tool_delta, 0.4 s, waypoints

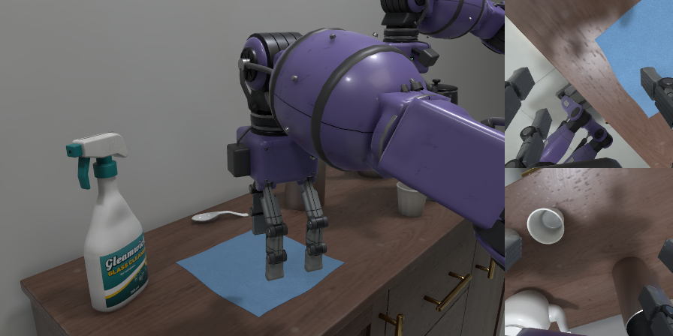R 281 204 866, 0 100 1, -99 0 -16, 128. L 27 294 536, 0 100 0, -35 0 94, 109. Camera 419, -1 32 95, 100 2 0

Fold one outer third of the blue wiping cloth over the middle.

R531533519500500593465 L502506501500500490482
